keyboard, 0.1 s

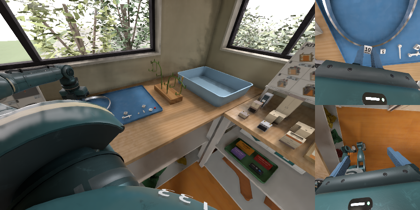R 447 87 -81, 0 100 0, 71 0 -71, 110. L -427 391 478, 0 100 0, 99 0 11, 21. Base. Head 45 38. Camera 491, 0 62 79, 100 0 0

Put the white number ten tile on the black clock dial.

L> x11 B 0 0 0.1
